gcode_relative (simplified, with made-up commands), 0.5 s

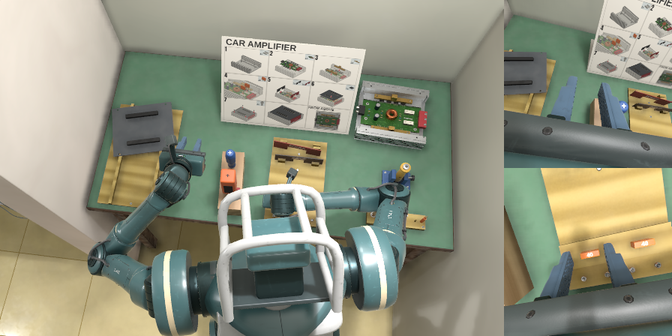R 340 -78 63, 33 -9 -94, -25 -97 0, 42. L 462 163 293, 78 -22 -58, -27 -96 1, 30. Base. Camera -103 48 1539, 35 -3 -93, -13 -99 -2

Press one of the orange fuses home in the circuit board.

T1 G91 G1 X-1.4 Y0.0 Z-2.2
